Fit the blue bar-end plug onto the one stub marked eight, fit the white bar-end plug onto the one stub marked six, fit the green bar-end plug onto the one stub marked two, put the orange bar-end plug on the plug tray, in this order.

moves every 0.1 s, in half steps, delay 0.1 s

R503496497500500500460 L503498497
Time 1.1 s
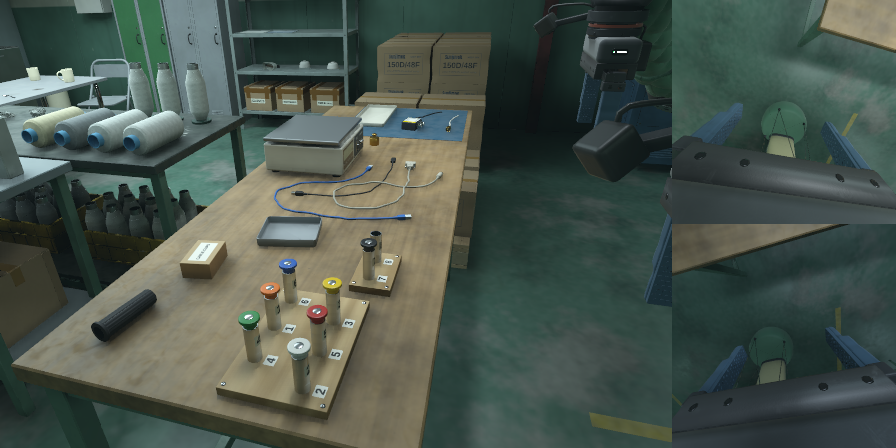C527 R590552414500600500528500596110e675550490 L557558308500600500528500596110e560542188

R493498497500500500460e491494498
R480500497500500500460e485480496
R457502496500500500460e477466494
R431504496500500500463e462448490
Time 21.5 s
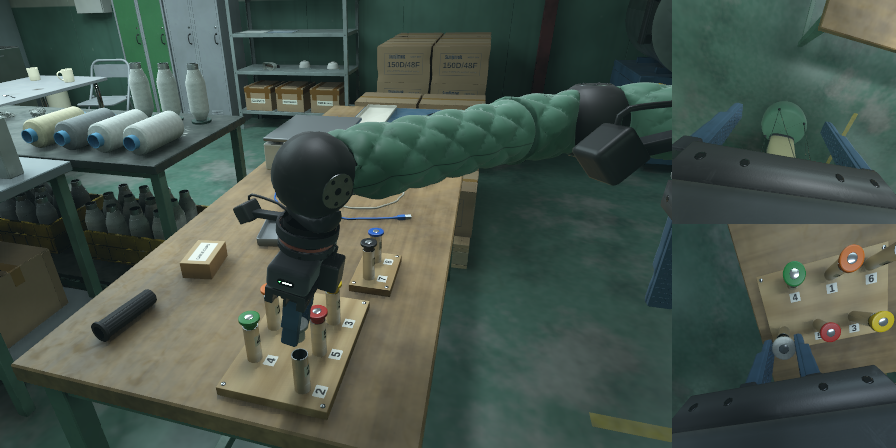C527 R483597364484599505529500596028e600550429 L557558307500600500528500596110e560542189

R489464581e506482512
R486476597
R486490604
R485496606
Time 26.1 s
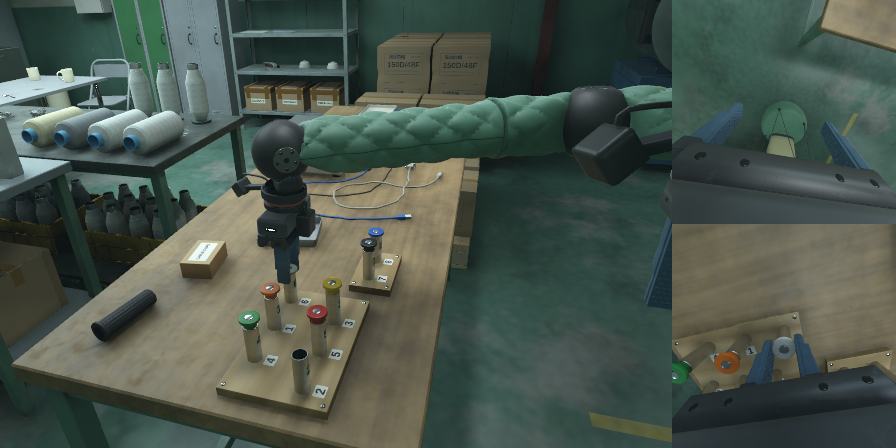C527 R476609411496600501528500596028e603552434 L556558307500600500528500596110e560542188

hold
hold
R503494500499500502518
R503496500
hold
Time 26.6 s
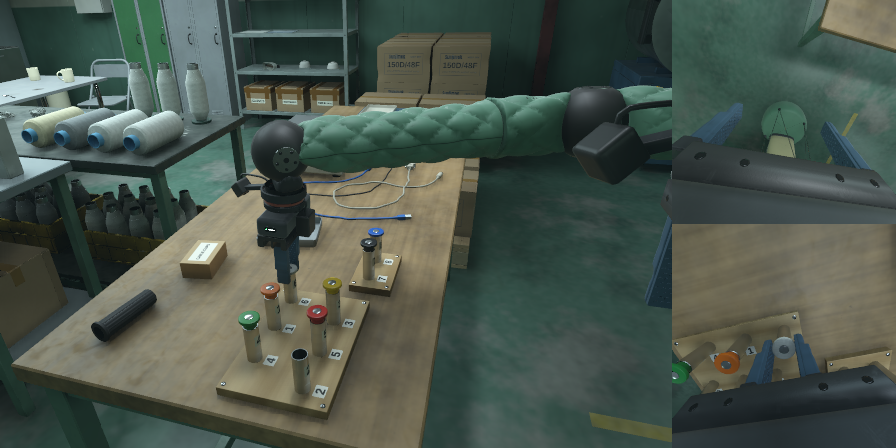C527 R476609411496600501528500596028e604552434 L557558307500600500528500596110e560542188

hold
hold
hold
hold
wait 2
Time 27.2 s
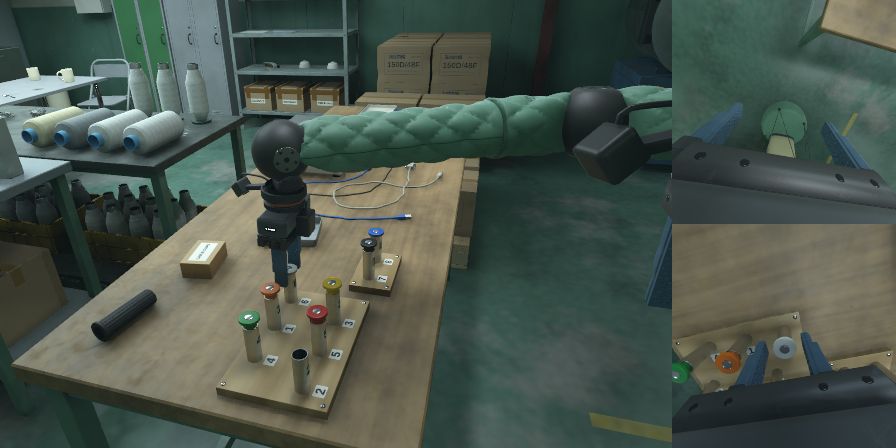C527 R476609411496600501528500596046e604552434 L557558307500600500528500596110e560542188

R505496504
hold
hold
hold
R504484501500500500504
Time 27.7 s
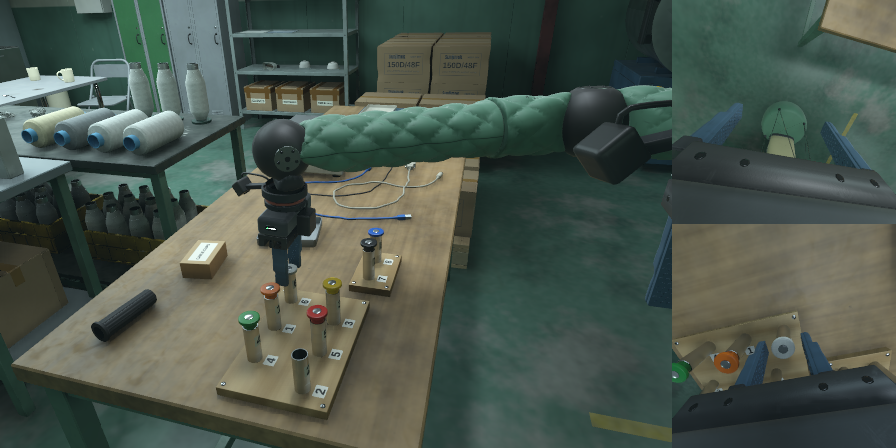C527 R476609411496600501528500596046e604552435 L557558307500600500528500596110e560542188

R503468500
R501448496
R500436484
R491434460502500504500
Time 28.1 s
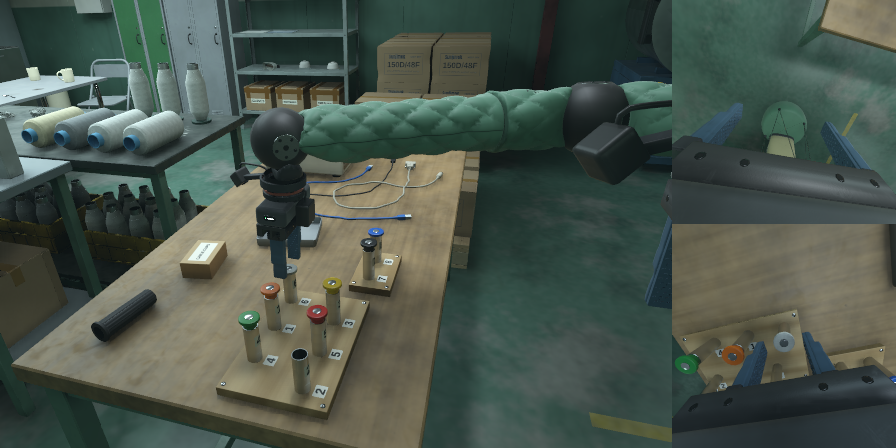C527 R476603411496600501528500596050e604549435 L557558307500600500528500596110e560542188

R483444432502500510500e468478451
R475466413503500512500e468486444
R473482406504500514500
R474498405503500512500
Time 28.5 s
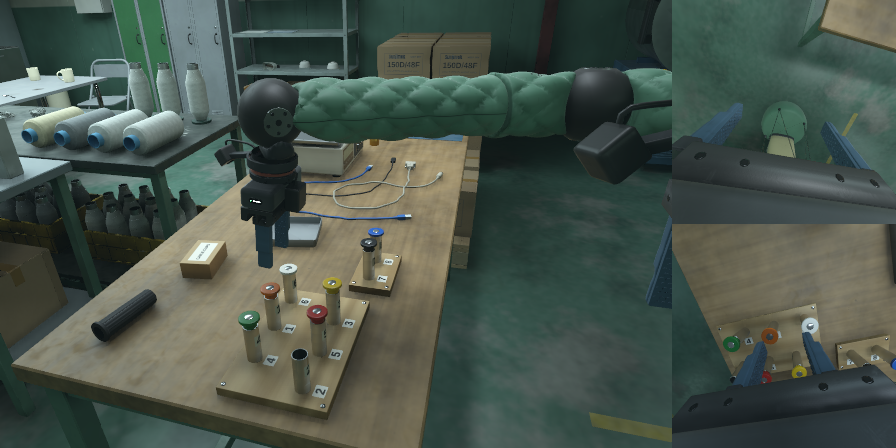C527 R472592398490599503528500596050e600544430 L557558307500600500528500596110e560542188

R478510418502500510500
R485516442
R493518461500500503500
R498512483
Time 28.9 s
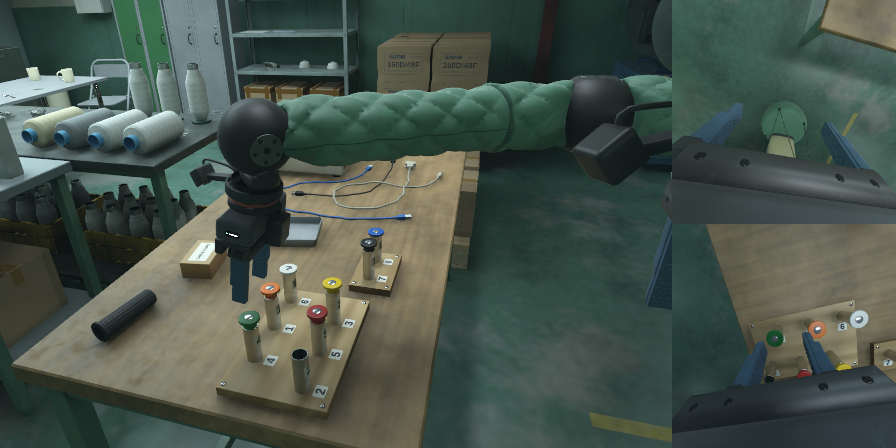C527 R466594380484599505528500596050e595545420 L557558307500600500528500596110e560542189

R502506494
hold
hold
hold
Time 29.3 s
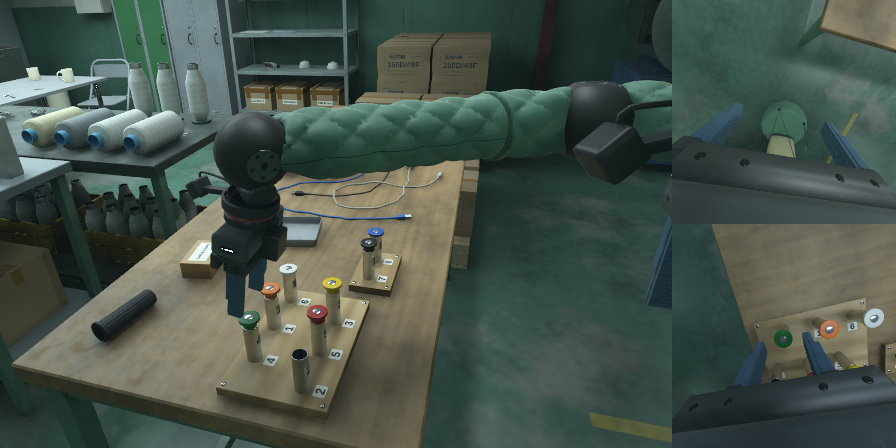C527 R465596377483598505528500596050e595547419 L557558307500600500528500596110e560542189

R501508498500500500494
R501520498e490514471
R504532498e490520474
R503534500e488520473
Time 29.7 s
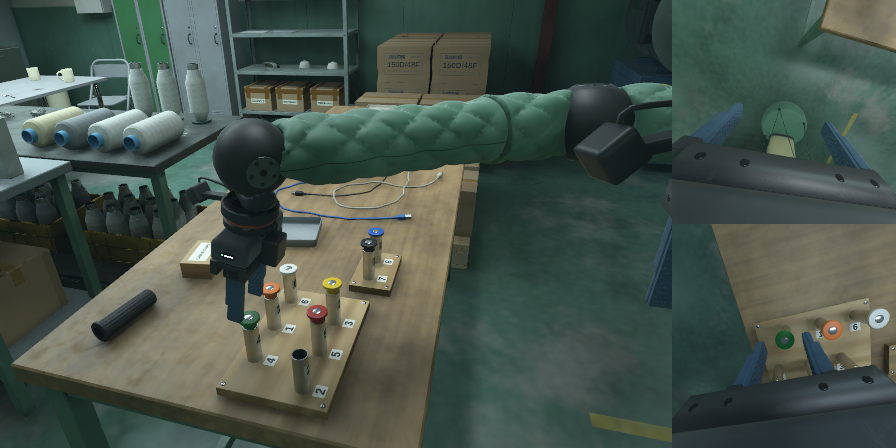C527 R465599377483598505528500596044e594548418 L557558307500600500528500596110e560542188

R503530500
R502516501
R504508501
R504502501
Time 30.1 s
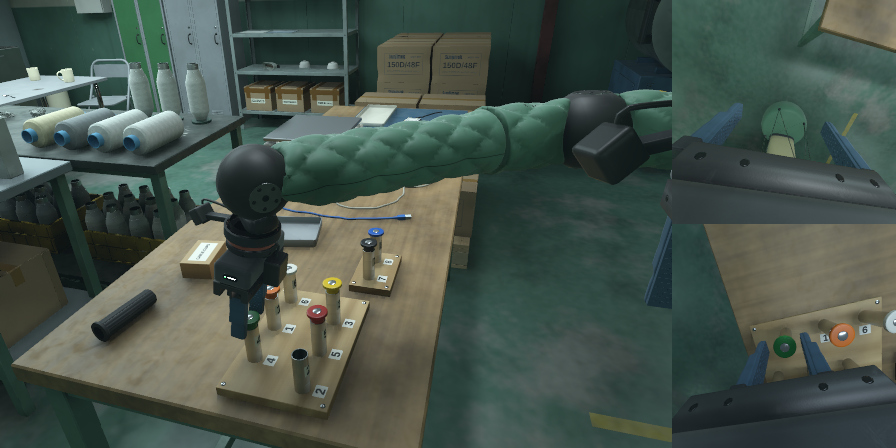C527 R465606377483598505528500596044e595550418 L557558307500600500528500596110e560542189

hold
R503498503500500500460
R503496500500500500460
R503496500499500502460
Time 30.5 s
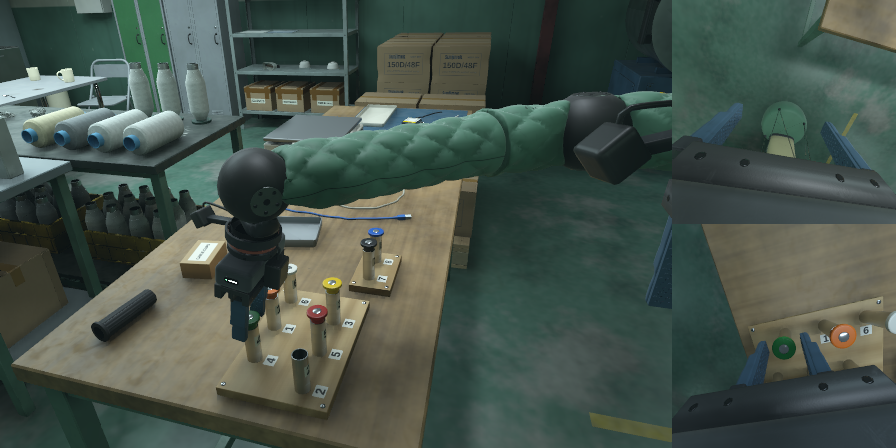C527 R465606377483598505528500596041e595551418 L557558307500600500528500596110e560542189

R503496503499500502470
hold
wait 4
R503490500
R504486501
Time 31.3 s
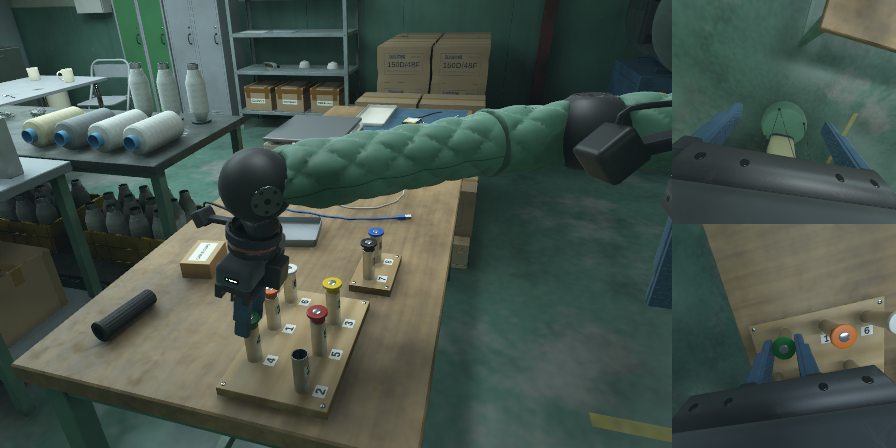C527 R465606377483598505528500596028e595551418 L557558307500600500528500596110e560542189

R504482501500500500500
R503480503
R503482503
R503482500
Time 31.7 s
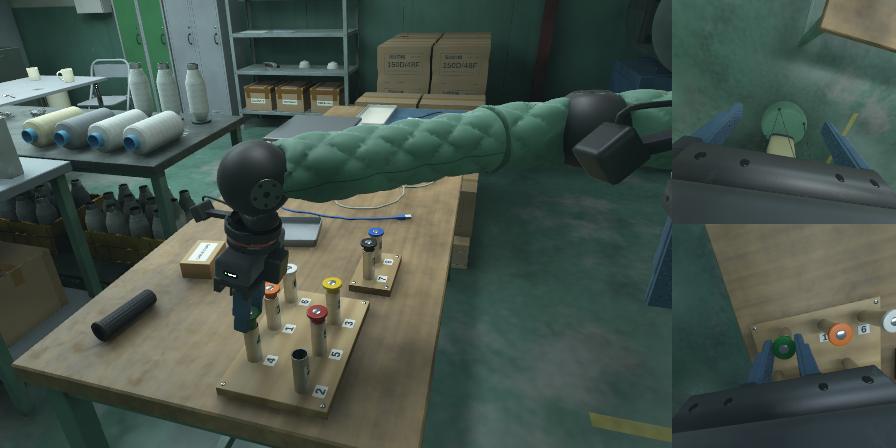C527 R465604377483598505528500596028e595550418 L557558307500600500528500596110e560542189

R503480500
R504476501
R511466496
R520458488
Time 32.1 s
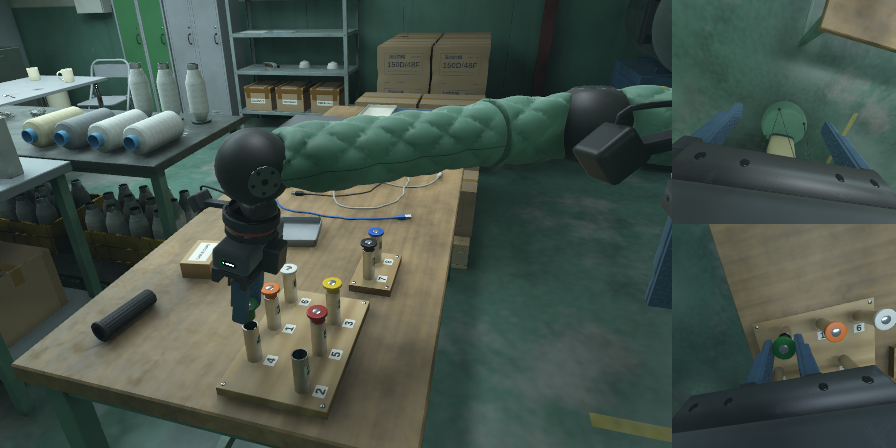C527 R465600377483598505528500596028e595548418 L557558307500600500528500596110e560542189

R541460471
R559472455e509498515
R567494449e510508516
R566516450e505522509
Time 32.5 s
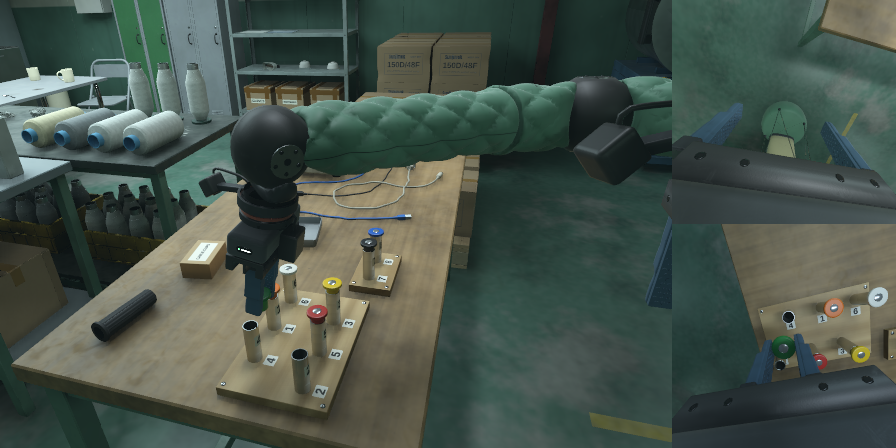C527 R473593370483598505528500596028e597545424 L557558307500600500528500596110e560542189

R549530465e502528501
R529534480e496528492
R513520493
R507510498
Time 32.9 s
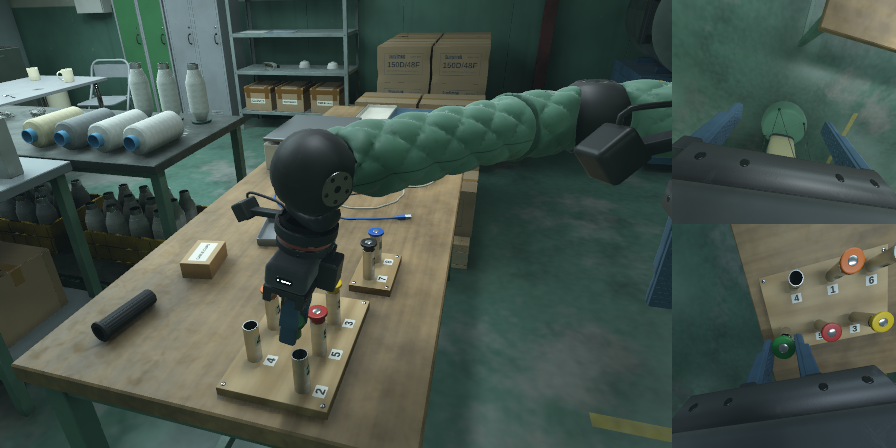C527 R483598362483598505528500596028e600549428 L557558307500600500528500596110e560542189

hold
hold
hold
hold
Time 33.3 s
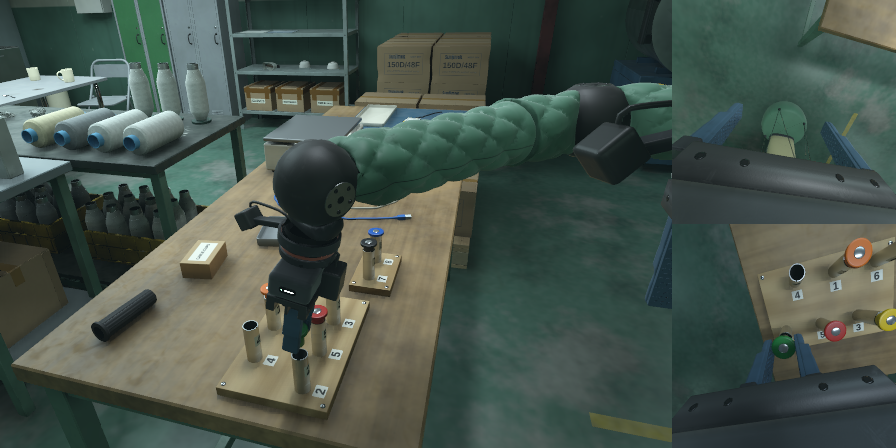C527 R484600362483598505528500596028e600550428 L557558307500600500528500596110e560542189

hold
hold
hold
R502496501
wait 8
R506504499
R507512501
R507514501
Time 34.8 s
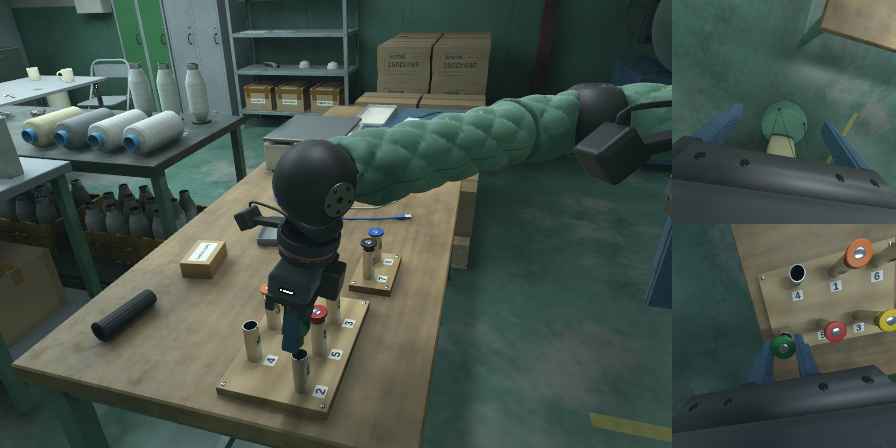C527 R484600362483598505528500596028e600550428 L557558307500600500528500596110e560542189

R504510501
R503508500
R503504500
R503504500
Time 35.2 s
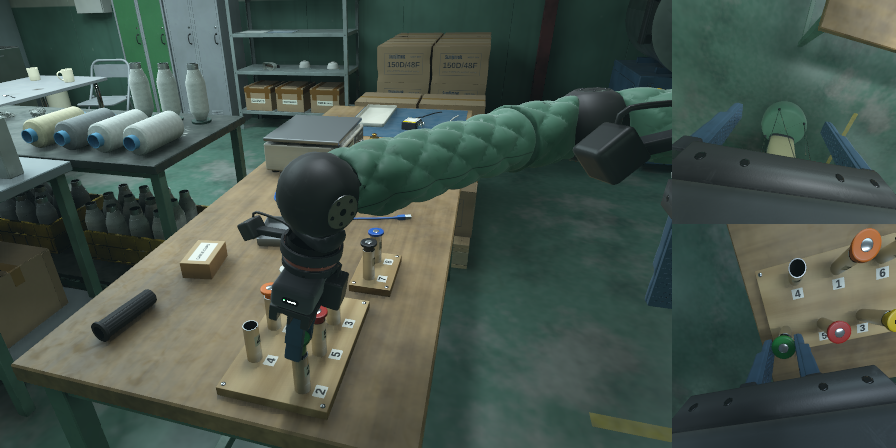C527 R484603362483598505528500596028e600552429 L557558307500600500528500596110e560542189

R503504503
R503506503
R503506500
R503504500
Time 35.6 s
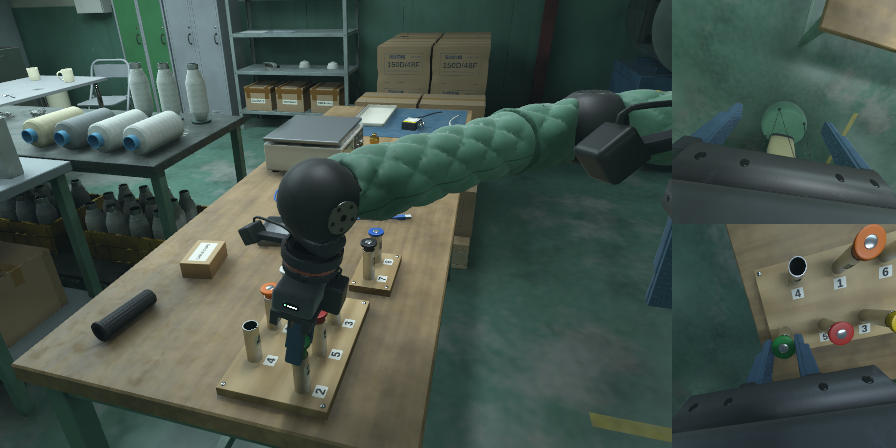C527 R484605362483598505528500596028e600553429 L557558307500600500528500596110e560542189

hold
hold
R503504500
R503512500
R503518500
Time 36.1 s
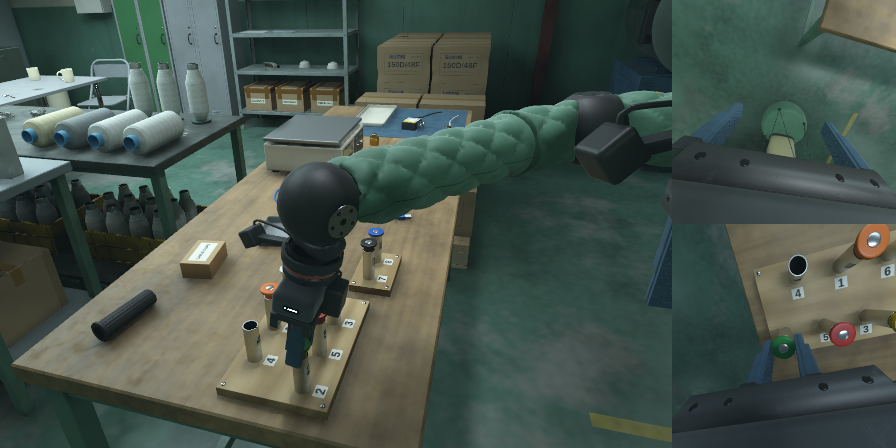C527 R484606362483598505528500596028e600553428 L557558307500600500528500596110e560542189

R503522500
R503522500
R503524500
R503522500
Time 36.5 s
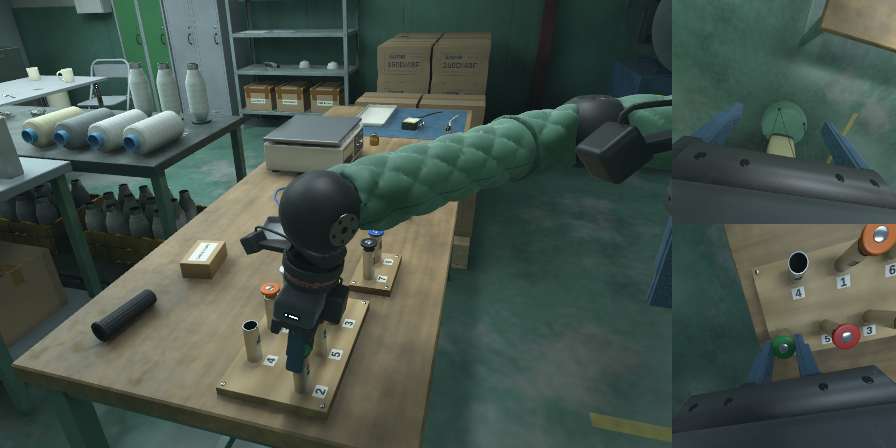C527 R484608362483598505529500596028e600555428 L557558307500600500528500596110e560542189

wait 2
R503506500
R503500500
R503496500
R503494500e491496485
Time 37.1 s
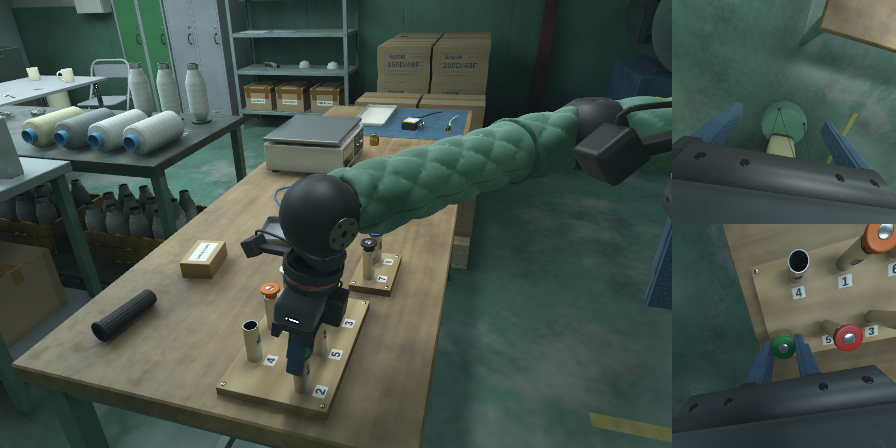C527 R484609362483598505528500596028e600555428 L557558307500600500528500596110e560543189

R503492500e491496485
hold
hold
hold
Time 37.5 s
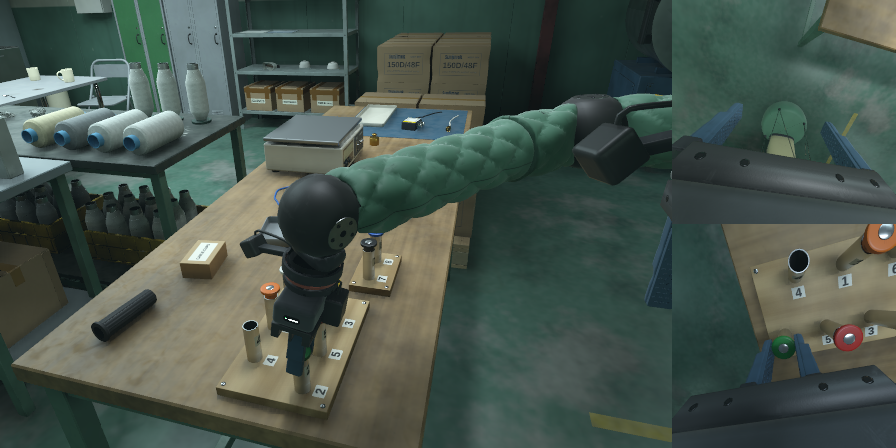C527 R484609362483598505528500596028e600554428 L557558307500600500528500596110e560542189

R503494500500500500518
R503496500
hold
hold
R502498501
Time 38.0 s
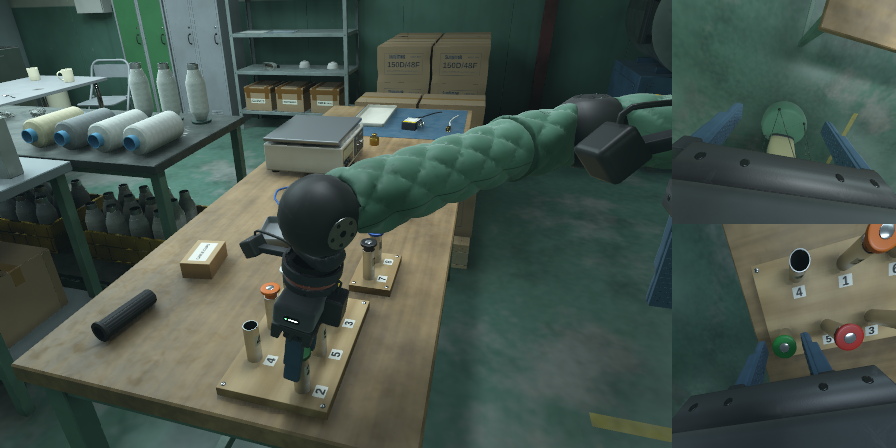C527 R484609361483599505528500596046e600554428 L557558307500600500528500596110e560542189

hold
hold
hold
R504484501500500500504
R503468503
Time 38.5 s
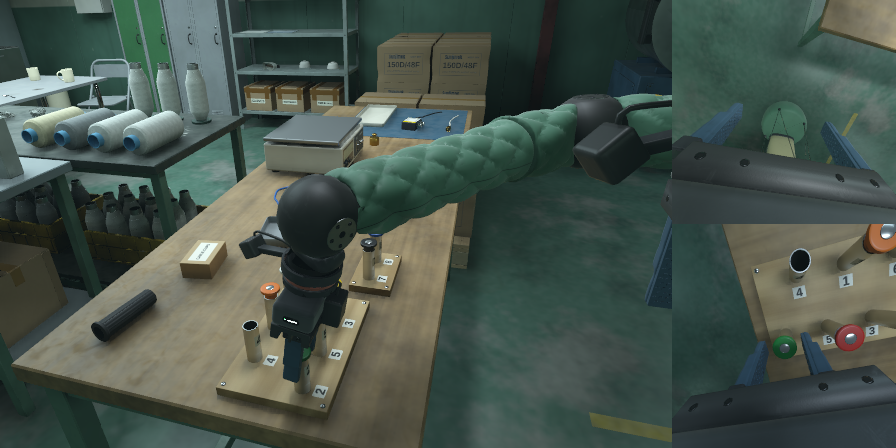C527 R484609361484599505528500596046e600554428 L557558307500600500528500596110e560542189

R501448506
R497434516500500503500
R487432538501500508500
R476442562504500514500e505478509
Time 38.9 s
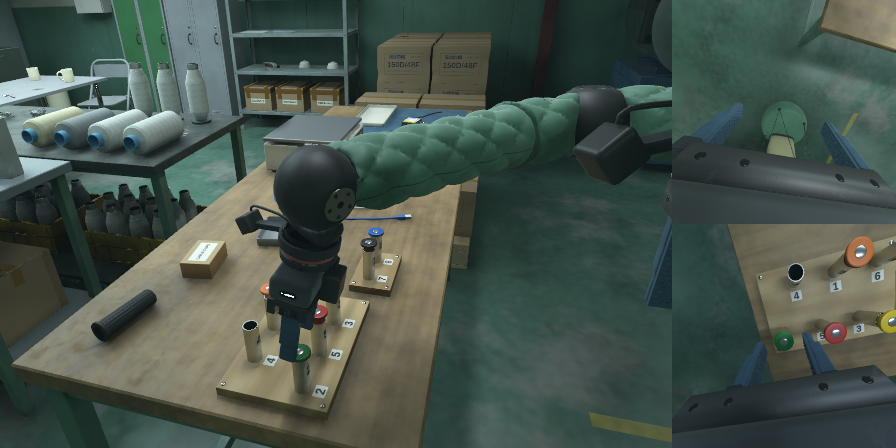C527 R484599363483598505528500596050e600550429 L557558307500600500528500596110e560542189

R465460582506500518500e509486515
R459478596507500521500e511494519
R462502592505500519500e512514517
R465506582503500515500e508516509
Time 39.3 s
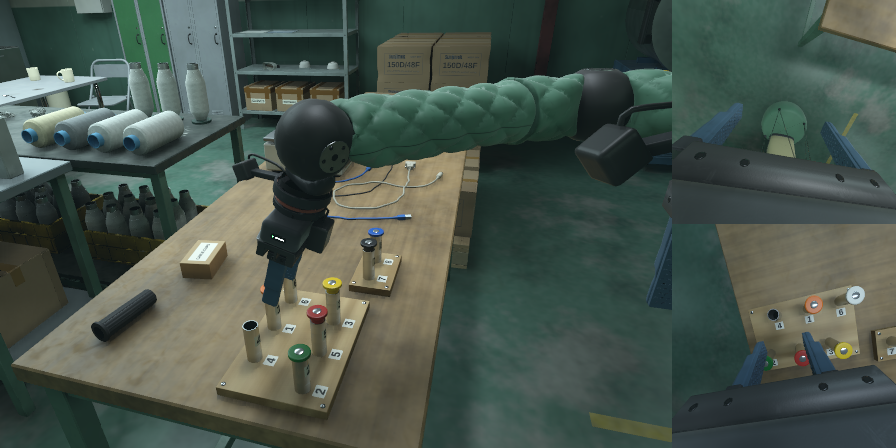C527 R476592380471595509528500596050e604545436 L557558307500600500528500596110e560543189

R479516558e498516496
R489520540502500504500
R495514519
R499506507
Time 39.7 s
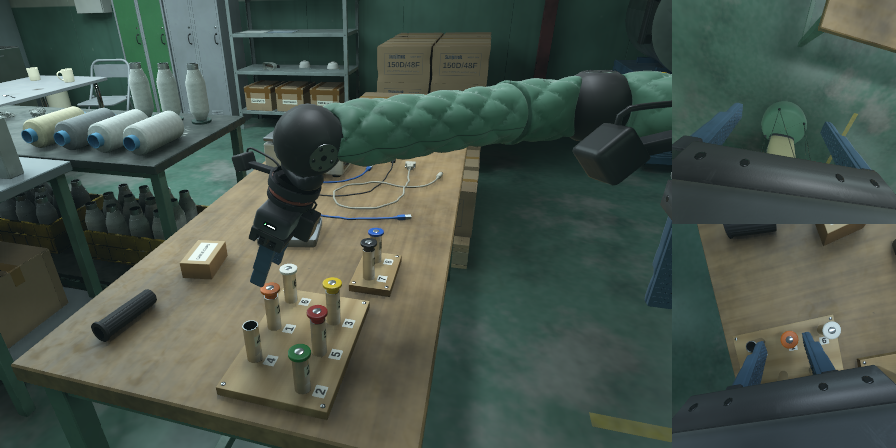C527 R470595393464593510528500596050e606547439 L557558307500600500528500596110e560542188

hold
hold
hold
R503508503500500500494
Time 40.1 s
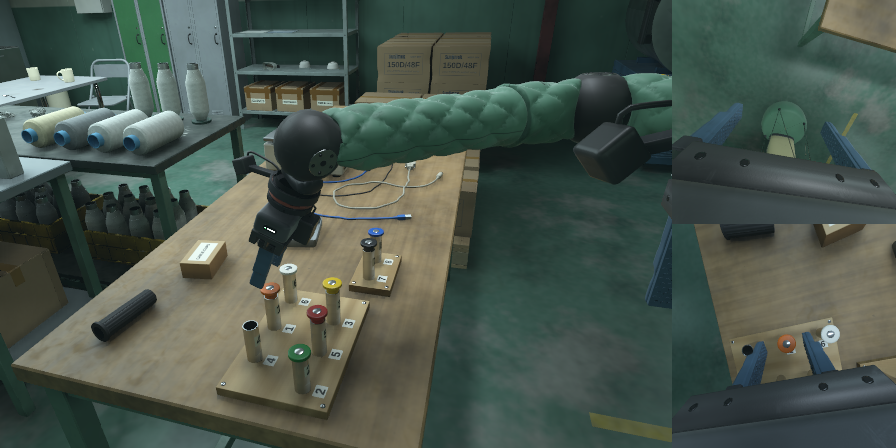C527 R470596394464593511528500596050e607548439 L557558307500600500528500596110e560542189

R503520503
R504530501
R504534501
R504530501
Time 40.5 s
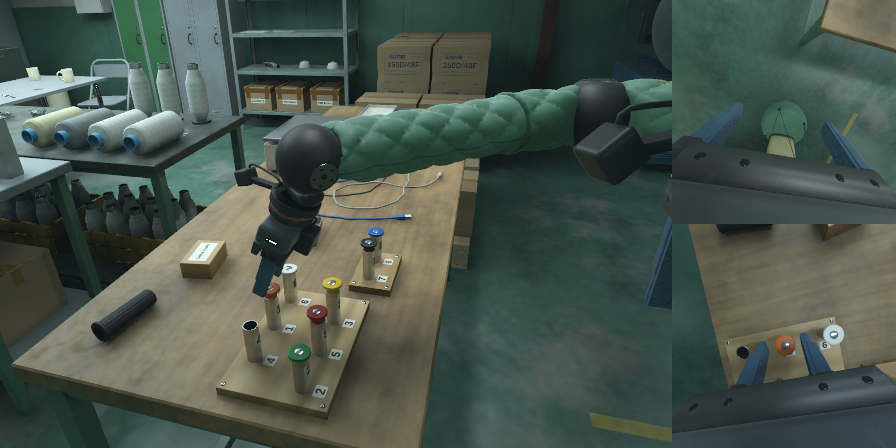C527 R470602394464593511528500596044e607550439 L557558307500600500528500596110e560542188

R502518501
R502508501
R504502501
R504498501
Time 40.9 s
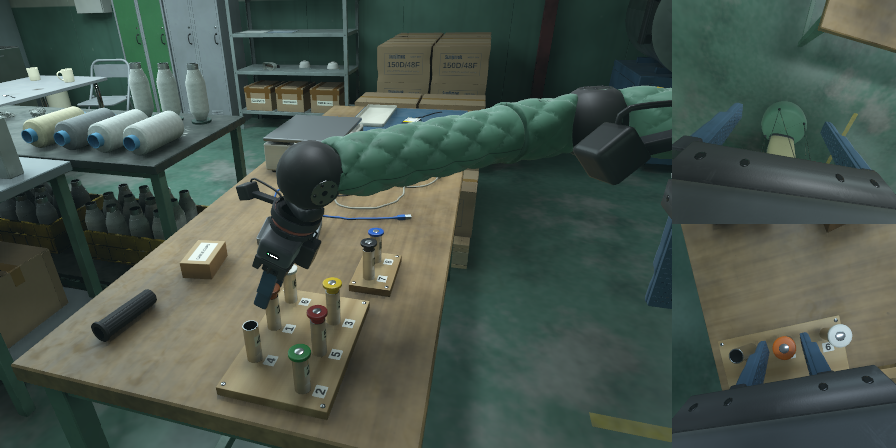C527 R470606394464593511528500596044e607553439 L557558307500600500528500596110e560542188

hold
R502496501500500500460
R502496501500500500460
R502496501500500500460
R504496501500500500466
